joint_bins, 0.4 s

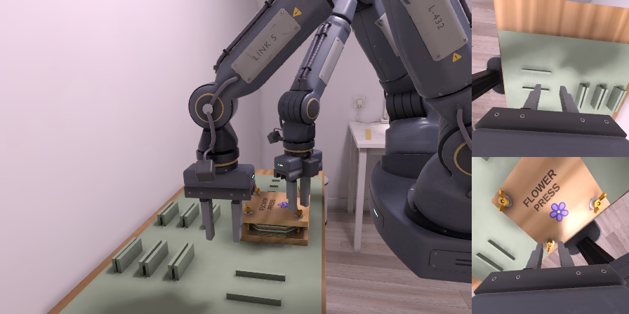R joints -46 49 -7 108 -16 38 -87, 346 56 926, -1 0 -100, -62 -78 0, 29. L joints -15 33 -30 101 -6 46 -96, 460 282 964, -1 0 -100, 100 1 -1, 38. Torso joints 572. Base. Camera 299 776 1252, 25 -93 -28, -97 -24 -5

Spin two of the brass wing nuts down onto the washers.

175 111 132 133 157 126 126 103 67 146 132 150 134 110 190 247 129 128 128 128
